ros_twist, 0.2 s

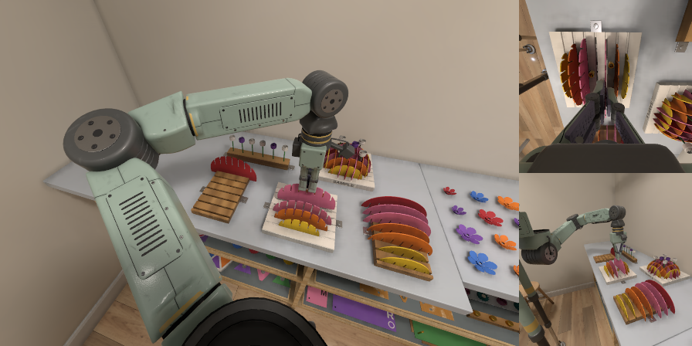R 601 -156 109, -2 -5 -100, 94 -35 0, 1. Base. Camera 238 -5 514, 72 -4 -70, -6 -100 0

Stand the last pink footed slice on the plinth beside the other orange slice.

twist: {linear: {x: 0.004, y: 0.003, z: -0.030}, angular: {x: 0.00, y: 0.00, z: 0.00}}
gripper: {position: 0.000}
cmd_vel: {linear: {x: 0.000, y: 0.000}, angular: {z: 0.00}}
